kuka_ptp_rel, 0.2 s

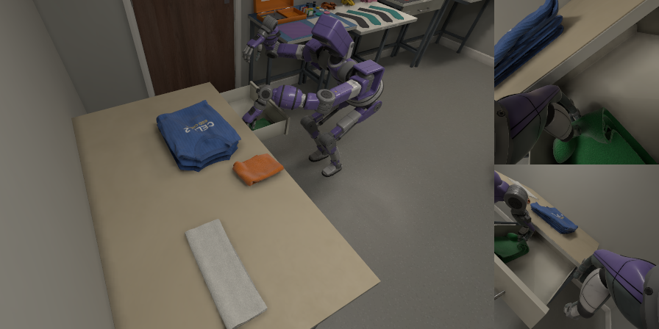R joints 106 58 -14 117 71 -100 25, 552 -285 901, 20 4 -98, 96 20 21, 52, tips 15 13 124, 21 80 126, 4 81 125, -13 81 121. L joints 132 14 -82 55 66 -74 43, 748 56 706, -16 0 -99, -99 0 16, 5, tips 11 -40 123, 21 -58 125, 4 -61 126, -13 -55 122. Torso joints 135. Base. Camera 1366 1096 1697, -34 -59 -73, -88 48 2

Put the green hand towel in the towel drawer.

R: GRIP(52.2)
L: PTP_REL {A1 -0.35, A2 1.65, A3 -0.41, A4 3.77, A5 -2.12, A6 1.26, A7 2.64}
L: GRIP(0.0)
L: SET_thumb({thumb_x 0.1, thumb_y 2.2, thumb_z 1.4})
